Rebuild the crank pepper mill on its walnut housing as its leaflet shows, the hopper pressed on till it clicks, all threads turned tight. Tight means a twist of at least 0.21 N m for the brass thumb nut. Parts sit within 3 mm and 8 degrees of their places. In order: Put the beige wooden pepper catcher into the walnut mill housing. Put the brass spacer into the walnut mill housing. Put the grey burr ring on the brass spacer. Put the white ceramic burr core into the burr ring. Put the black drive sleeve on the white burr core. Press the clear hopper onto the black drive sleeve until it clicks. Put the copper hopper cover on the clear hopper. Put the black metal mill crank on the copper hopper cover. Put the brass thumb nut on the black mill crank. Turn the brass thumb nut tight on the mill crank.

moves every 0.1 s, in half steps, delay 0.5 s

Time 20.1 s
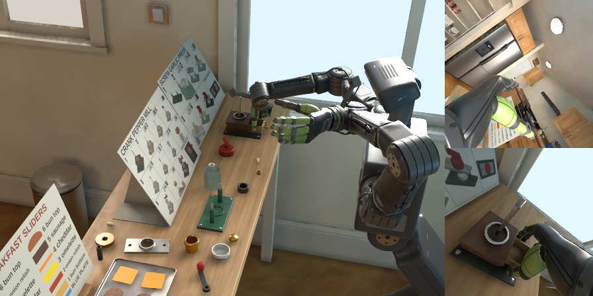C533 R534810761493600501525500597067t515505624i523588625m506588625r490540559l478540554e607755742 L533686569402484512511509599096t515512623i521394624m504394625r487393622l472396602e601683519

R537498490r500500502l500500501
R550498486r500500502
R557496484
R560496482
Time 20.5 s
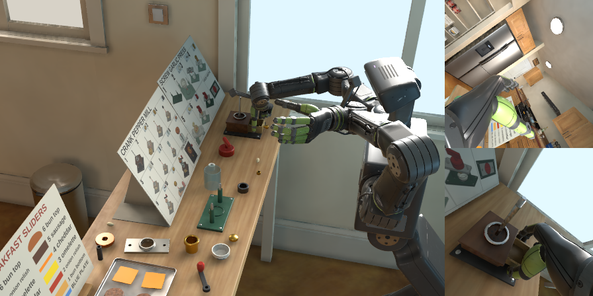C533 R534810760493600501525500597067t515506624i523588625m506588625r490540563l479539558e607755742 L533686569402484512511509599096t515512623i521394624m504394625r487393622l472396602e601683519

R546498470
R519498454e507496502
R493498449e477496497
R475496460
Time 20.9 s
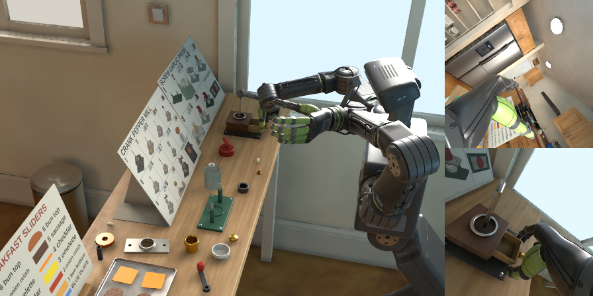C533 R544810758493600502525500597067t515506624i523588625m506588625r490540565l478539559e616754744 L533686569402484512511509599096t515512623i521394624m504394625r487393622l472396602e601683519

R465498478
R458498496
R457498508i501500500
R460498508
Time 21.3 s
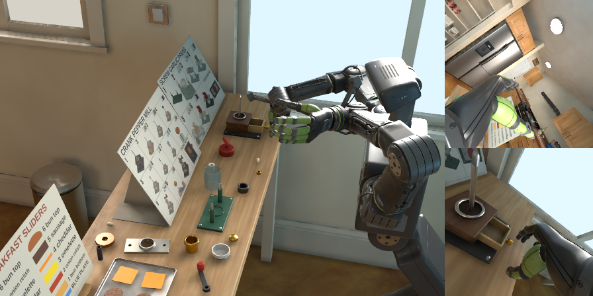C533 R549810750492600502525500597067t515506624i523588625m506588625r490540566l478539559e619754745 L534686569402484512511509599096t515512623i521394624m504394625r487393622l472396602e601683519

R467498506
R474496505
R482496504
R484498501
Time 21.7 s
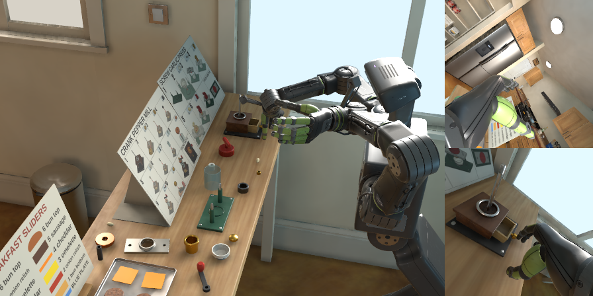C533 R541810748493600501525500597067t515506624i523588625m506588625r490540566l478539559e610755743 L533686569402484512511509599096t515512623i521394624m504394625r487393622l472396602e601682519

R489498500
hold
hold
Ri501499500
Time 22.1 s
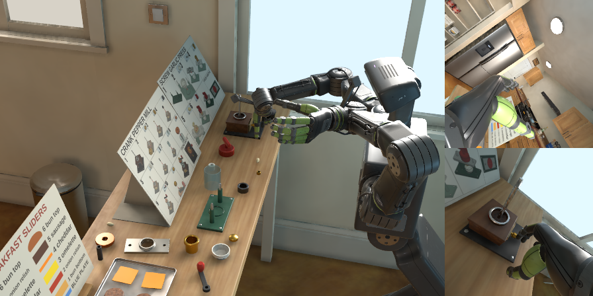C533 R535810750493600501525501597067t515506624i524588625m506588625r490540566l478539559e606755741 L533686569402484512511509599096t515512623i521394624m504394625r487393622l472396602e601682519

hold
R496498498i501498500
R494498500
R493496498
Ri502499500
Ri503499500
hold
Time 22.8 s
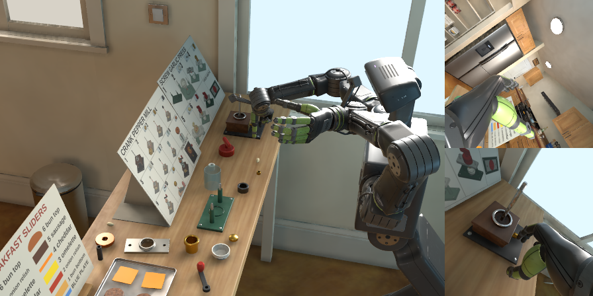C533 R534810750493600501525500597067t515506624i523588625m506588625r490540566l478539559e604755741 L534686569402484512511509599096t515512623i521394624m504394625r487393622l472396602e601682519

hold
R512484489500496500500t500512500i502487500m500488500
R526472475500494500500
R521470447500486500500t500512500i500488500m500488500e518482507
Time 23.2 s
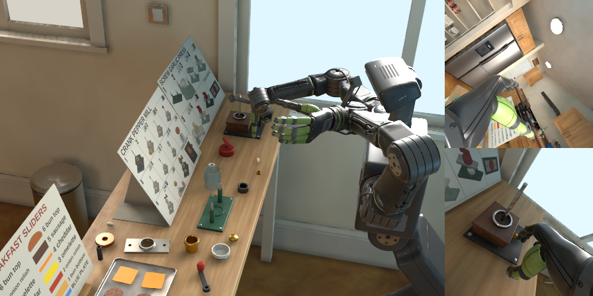C533 R533810750493600501526500597067t515506624i522587625m506588625r490540566l478539559e604755741 L534686569402484512511509599096t515512623i521394624m504394625r487393622l472396602e601682519

R507476418499476499500t500510500i499488500m500488500
R497480398499470496500t500509500i499495500m500489500
R494484387499468496500t500509500i500495500m500494500
R493488382499466496500t500503500i500497500m500496500
R491492384499466496500t500504500e450478479 Le500500500
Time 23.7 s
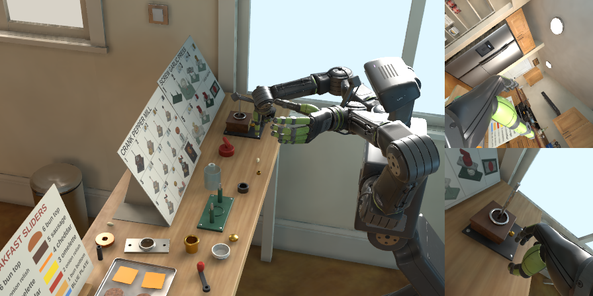C533 R536806747493600501523500597046t515516624i524576625m506577626r490540566l478539559e606754742 L533686569402484512511509599096t515512623i521394624m504394625r487393622l472396602e601682519

R491494387500466497500t500503499m500497499e444454473
R494494392500468497500t500501500m500499500e444446468 Le500500500
R495498405499472496500t500501500m500501500e447450465
R498502419499478496500m500501500e453466465
